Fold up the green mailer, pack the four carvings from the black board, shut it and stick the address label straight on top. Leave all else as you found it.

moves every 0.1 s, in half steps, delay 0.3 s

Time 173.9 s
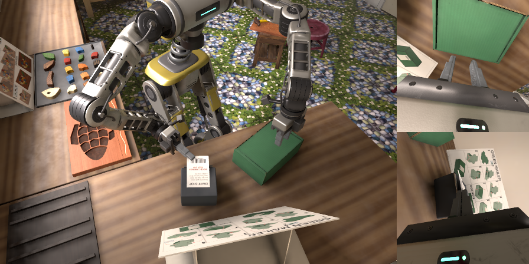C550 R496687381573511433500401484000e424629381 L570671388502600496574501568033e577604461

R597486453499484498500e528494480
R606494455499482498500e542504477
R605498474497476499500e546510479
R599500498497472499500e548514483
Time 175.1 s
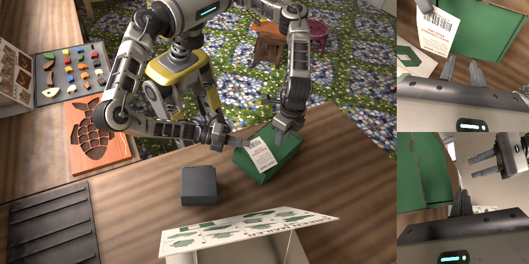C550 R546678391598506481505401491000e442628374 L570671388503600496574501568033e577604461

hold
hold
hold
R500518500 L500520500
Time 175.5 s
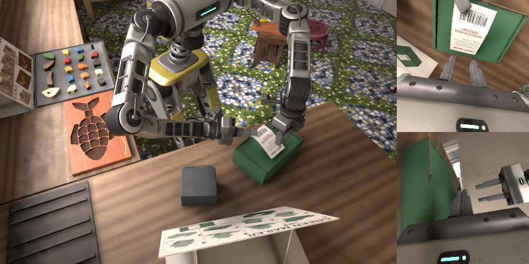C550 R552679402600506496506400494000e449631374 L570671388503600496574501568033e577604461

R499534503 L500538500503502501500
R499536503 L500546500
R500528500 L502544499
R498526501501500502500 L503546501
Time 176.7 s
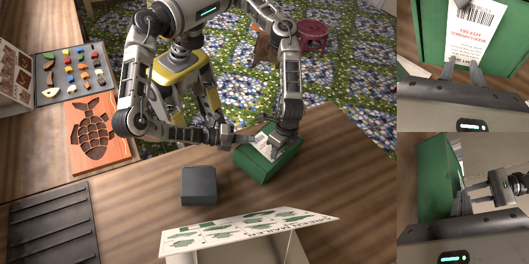C550 R552689402600507496506400493000e452637376 L571691388502600497574500567033e571616458

R500500500500500500512
R500498500
R500496500
R497504499
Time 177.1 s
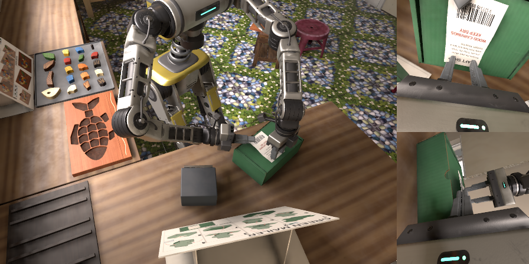C550 R552689402600506496506400493000e452637376 L571691388502600497574500567033e571616458

R488502500
R475502500 L498510501
R468504500
R466502501 L498508501
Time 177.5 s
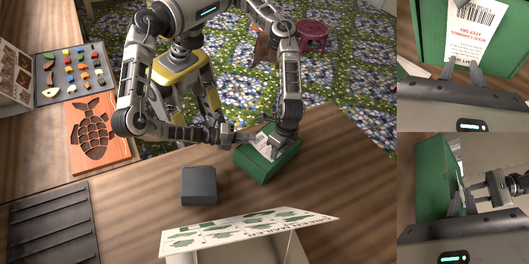C550 R552687402600506496506400494011e451636376 L571691388502600497574500567033e571616458

R460502502 L498496501
R459502500 L496484505
R475498500e487490498 L484484516500500500500
L474496528
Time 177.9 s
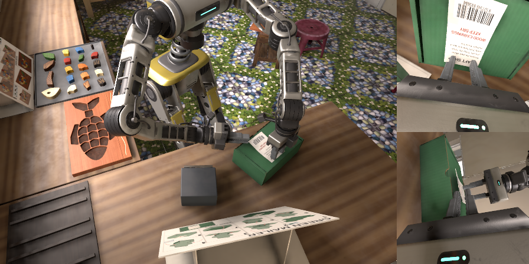C550 R546687402600506496506400493012e448635375 L571691388502600497574500567033e571616458

L482516521
L495524507
L498520501
L498508501
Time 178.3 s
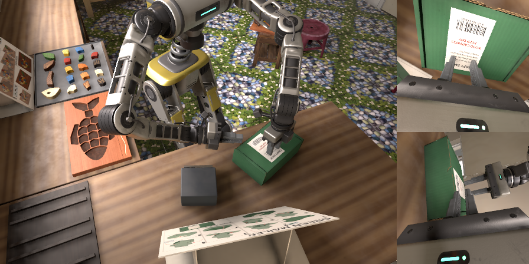C550 R541687402600507496506400493012e444633375 L567690392502600497574500567033e576613461

L498496501
L496484505
L484484516
L474496528
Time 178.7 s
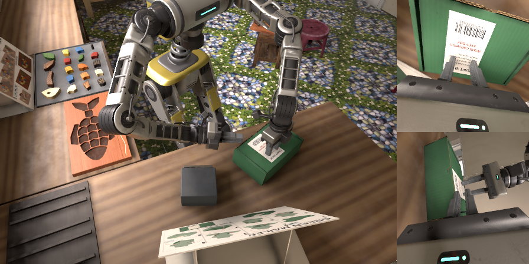C550 R541687402600506496506400493012e444633375 L567692392502600497574500567033e576614461

L482514521
L495524507
L498520501
L499508498
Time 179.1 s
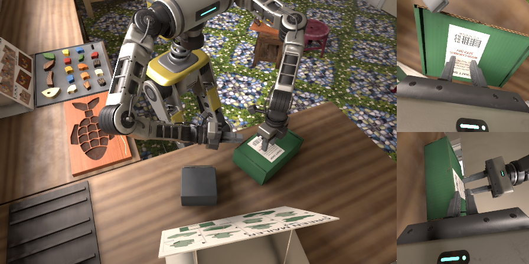C550 R541687402600506496506400493012e444633375 L563690396502600497574500567033e579612463

L498496501
L495484503
L484484516
L476496527
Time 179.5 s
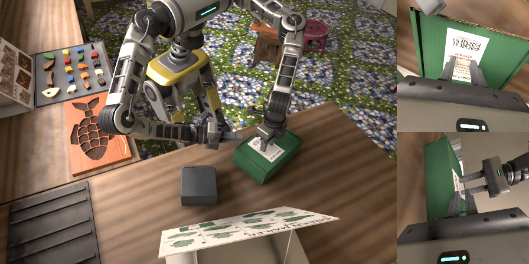C550 R541687402600506496506400493012e444633375 L563692397502600498574500567033e580613464

L482514521
L492524507
L500520500
L500508500
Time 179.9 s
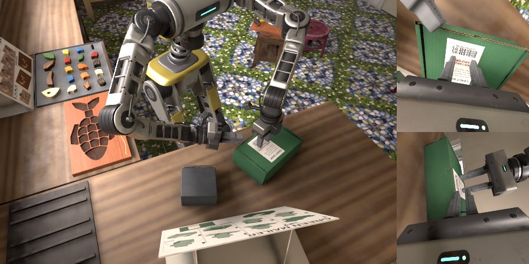C550 R541687402600506496506400493012e444633375 L559690400502600497574500567033e582611465

L501496502
L497484504e505484502
L485484518e509480504
L474496528
